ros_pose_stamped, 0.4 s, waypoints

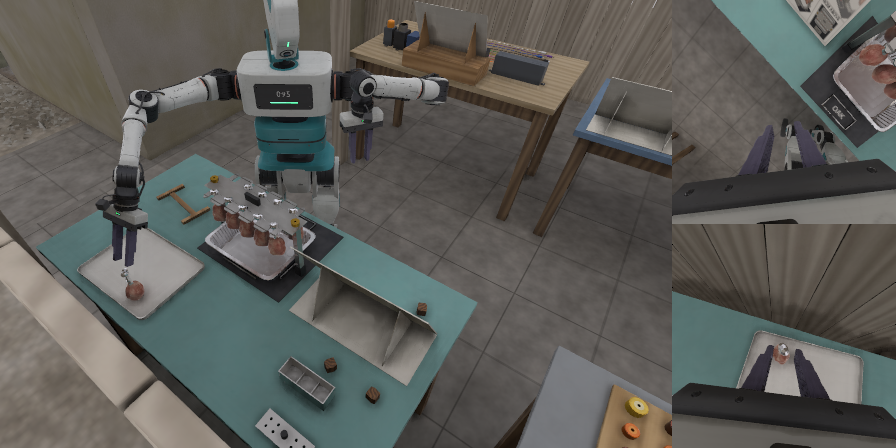R 693 -442 168, 42 -21 -88, -44 -90 0, 39. L 341 270 301, 0 0 -100, 33 -94 0, 38. Base. Camera 1463 230 1091, -71 -3 -70, -3 100 -1
right_pose: {position: {x: 0.6932, y: -0.4418, z: 0.1676}, orientation: {x: 0.946, y: -0.217, z: 0.235, w: 0.056}}
right_gripper: {position: 0.0386}
left_pose: {position: {x: 0.3409, y: 0.2698, z: 0.3006}, orientation: {x: -0.986, y: -0.168, z: 0.001, w: 0.000}}
left_gripper: {position: 0.0383}
base: {forward: 0.0000, left: 0.0000, turn_left: 0.000}

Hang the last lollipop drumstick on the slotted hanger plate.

right_pose: {position: {x: 0.7094, y: -0.4501, z: 0.1326}, orientation: {x: 0.946, y: -0.217, z: 0.236, w: 0.055}}
left_pose: {position: {x: 0.3407, y: 0.2696, z: 0.3006}, orientation: {x: -0.986, y: -0.169, z: 0.001, w: 0.000}}
base: {forward: -0.0001, left: 0.0000, turn_left: 0.000}
